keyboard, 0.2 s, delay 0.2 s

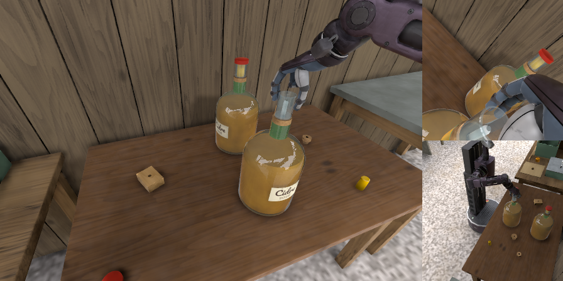R 173 204 425, -3 100 -4, -48 2 88, 48, tips 13 9 105, 20 69 105, 5 69 105, -8 34 49, -18 33 44. Base. Head -13 37. Camera 1245, 0 60 80, 100 0 0

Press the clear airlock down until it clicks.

> r7 i1 ring 0 0 1 little 0 0 1
